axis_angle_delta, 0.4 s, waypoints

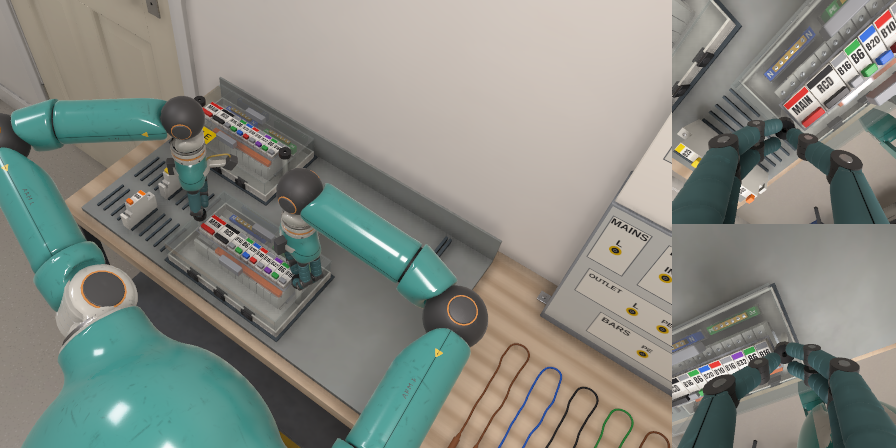R 399 93 119, 0 0 -100, -27 -96 0, 6, tips 0 -13 145, 12 10 147, -12 11 146. L 381 343 116, -1 0 -100, -67 -74 1, 5, tips 0 11 146, 12 -10 146, -12 -11 147. Base. Camera -75 -328 1126, 48 35 -80, 65 -76 6

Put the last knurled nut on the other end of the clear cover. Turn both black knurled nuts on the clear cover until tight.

right position: 0.0 0.0 -1.2; rotation: 0.01 -0.01 -1.00 10.8; gripper: 0.1; thumb: 0.0 0.3 -0.1; index: 0.0 -0.2 -0.1; middle: 0.0 -0.2 -0.1
left position: -0.1 0.0 -0.1; rotation: 0.01 0.01 1.00 53.9; gripper: 0.4; thumb: 0.0 0.0 0.0; index: 0.0 0.1 0.0; middle: 0.0 -0.1 0.0
base: 0.0 0.0 0.0
